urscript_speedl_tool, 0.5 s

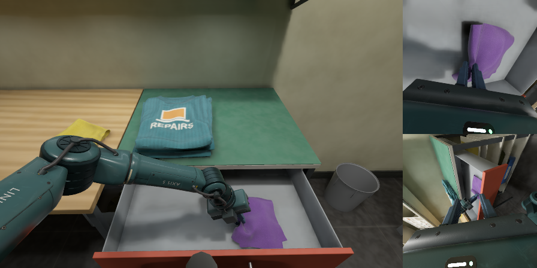R 372 420 99, -36 47 80, 19 88 -44, 44. L 117 593 296, 44 90 0, 90 -44 1, 10. Base. Head 0 40. Camera 1297, 0 64 77, 100 0 0

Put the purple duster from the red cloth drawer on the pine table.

speedl(in_tool([0.000, 0.000, 0.000, 0.00, 0.00, 0.00]), a=5) # right
rq_move(153) # right
speedl(in_tool([0.001, -0.001, -0.005, 0.06, 0.00, 0.00]), a=5) # left
rq_move(203) # left
set_base([0.000, 0.000, 0.000])
set_head([0.00, 0.00])
